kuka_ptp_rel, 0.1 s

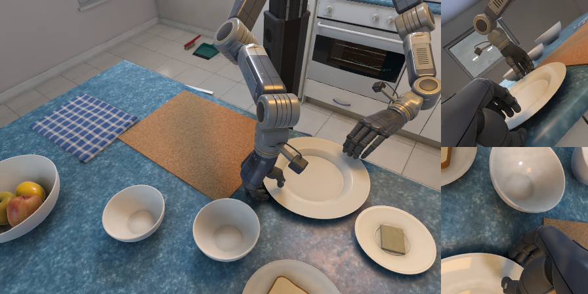R joints 38 67 -58 34 42 -86 81, 602 -431 932, 0 46 -89, 0 -89 -46, 32, tips 15 23 124, 21 70 125, 4 71 125, -12 70 122, -28 73 109. L joints -4 51 -55 35 120 -45 -93, 572 -174 934, 10 -56 -82, -14 81 -57, 26, tips 15 -26 124, 21 -66 125, 4 -67 126, -12 -67 122, -28 -69 109. Torso joints 679. Camera 960 -647 1517, -67 18 -72, 34 94 -8

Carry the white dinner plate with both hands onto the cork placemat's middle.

R: PTP_REL {A1 0.02, A2 -0.39, A3 -0.05, A4 0.79, A5 -0.20, A6 -0.24, A7 0.60}
R: GRIP(23.2)
R: SET_thumb({thumb_x 1.1, thumb_y 8.8, thumb_z -2.0})
R: SET_index({index_x 0.0, index_y -4.5, index_z -1.0})
R: SET_middle({middle_x 0.0, middle_y -3.2, middle_z -2.0})
L: PTP_REL {A1 -0.95, A2 0.18, A3 0.59, A4 -1.21, A5 0.40, A6 -0.04, A7 -0.79}
L: GRIP(20.4)
L: SET_thumb({thumb_x 0.0, thumb_y -6.1, thumb_z -1.0})
L: SET_index({index_x 0.0, index_y 3.6, index_z -1.0})
L: SET_middle({middle_x 0.0, middle_y 1.7, middle_z -1.0})
